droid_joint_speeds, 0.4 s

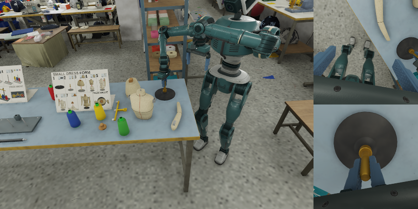R joints 48 76 -76 118 -112 71 -53, 338 -342 93, 0 0 -100, 99 13 0, 15. L joints 109 12 -87 89 -71 97 -101, 416 -12 402, 0 0 -100, 0 -100 0, 110. Torso joints 490. Base. Camera 1244 503 906, -53 -56 -63, -69 72 -5

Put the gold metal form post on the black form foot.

[0.00, 0.01, 0.00, 0.02, 0.00, 0.00, 1.97, 1.00, 0.00, 0.00, 0.00, 0.00, 0.00, 0.00, 0.00, 0.00, -0.002, 0.000, 0.000, 0.000]
